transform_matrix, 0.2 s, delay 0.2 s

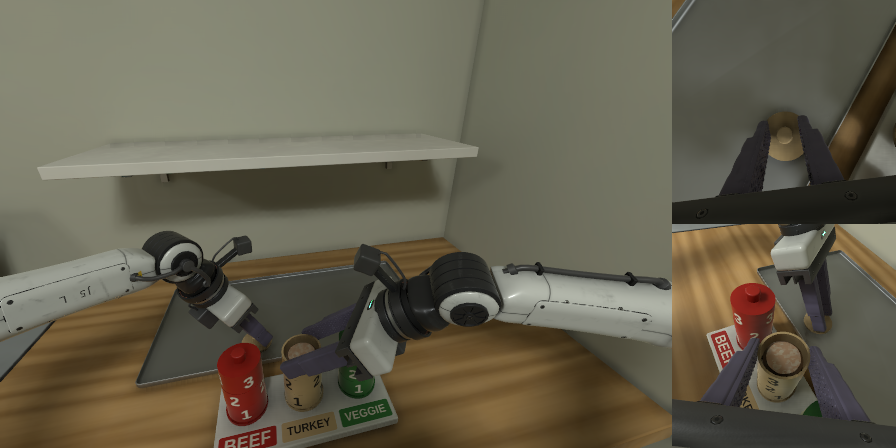R 481 -51 112, 43 63 -64, 83 -56 0, 59. L 620 23 29, 27 -35 -90, -79 -61 0, 34. Base. Camera 159 -23 466, 88 -22 -41, -24 -97 0
right matrix: 0.359 0.827 0.432 0.481 0.531 -0.562 0.634 -0.051 0.767 0.002 -0.641 0.112; gripper: 0.059
left matrix: 0.544 -0.794 0.272 0.620 -0.713 -0.608 -0.349 0.023 0.443 -0.004 -0.897 0.029; gripper: 0.034
base: 0.000 0.000 0.000

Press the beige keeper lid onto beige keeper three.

right matrix: 0.358 0.827 0.433 0.480 0.532 -0.562 0.633 -0.050 0.767 0.003 -0.641 0.111; gripper: 0.074
left matrix: 0.545 -0.794 0.270 0.620 -0.714 -0.608 -0.349 0.024 0.441 -0.002 -0.898 0.029; gripper: 0.017
